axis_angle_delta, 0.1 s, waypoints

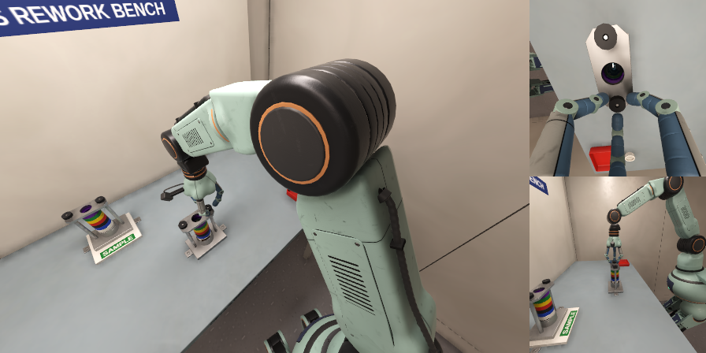R 455 182 1018, 1 0 -100, 94 -33 1, 30, tips 0 -23 147, 20 11 146, -20 11 147. Base. Camera 47 175 1515, 64 -31 -70, -43 -90 0

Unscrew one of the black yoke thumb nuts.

position: 0.0 0.0 0.0; rotation: 0.03 0.01 -1.00 17.1; gripper: 2.9; thumb: 0.0 0.1 0.0; index: -0.1 0.0 0.0; middle: 0.1 0.0 -0.1
base: 0.0 0.0 0.0
